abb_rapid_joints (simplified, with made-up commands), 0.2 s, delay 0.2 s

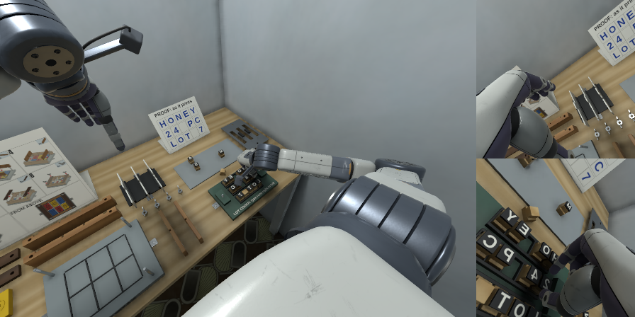R joints -10 62 -12 125 21 -69 38, 433 -390 907, -1 -27 -96, 100 -2 -1, 15, tips 16 23 124, 16 61 125, 6 45 64, -10 43 56, -22 41 51. L joints 103 12 -77 99 68 -101 82, 519 -47 1245, 0 0 -100, -100 0 0, 96, tips 15 12 123, 21 -106 124, 4 -106 125, -13 -107 122, -28 -104 102. Torso joints 779. Camera 110 -52 1489, 51 -44 -74, -65 -76 0
T_ROB_R: MoveAbsJ [-9.6,62.3,-11.8,125.1,20.8,-68.9,38.4], v10, fine, tool0;
T_ROB_R: g_MoveTo 15.0;
T_ROB_R: Set_thumb [15.5,22.9,124.3];
T_ROB_R: Set_index [15.5,61.2,125.2];
T_ROB_R: Set_middle [6.3,44.5,63.5];
T_ROB_R: Set_ring [-9.8,42.6,55.9];
T_ROB_R: Set_little [-22.0,41.4,51.3];
T_ROB_L: MoveAbsJ [103.3,12.4,-76.8,99.3,68.0,-100.7,82.2], v10, fine, tool0;
T_ROB_L: g_MoveTo 96.0;
T_ROB_L: Set_thumb [15.0,12.0,123.1];
T_ROB_L: Set_index [21.1,-105.6,124.2];
T_ROB_L: Set_middle [4.0,-106.2,125.3];
T_ROB_L: Set_ring [-12.6,-106.9,121.5];
T_ROB_L: Set_little [-28.2,-104.4,102.2];
Set_torso [778.6];

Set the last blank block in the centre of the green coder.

T_ROB_R: MoveAbsJ [2.7,65.4,-18.2,115.8,45.4,-53.6,13.4], v300, fine, tool0;
T_ROB_R: g_MoveTo 22.0;
T_ROB_R: Set_thumb [15.5,20.9,124.3];
T_ROB_R: Set_index [15.2,71.8,125.1];
T_ROB_R: Set_middle [6.3,43.0,73.2];
T_ROB_R: Set_ring [-9.7,40.5,63.4];
T_ROB_R: Set_little [-21.9,39.3,55.3];
T_ROB_L: MoveAbsJ [103.3,12.4,-76.8,99.3,67.9,-100.6,82.2], v10, fine, tool0;
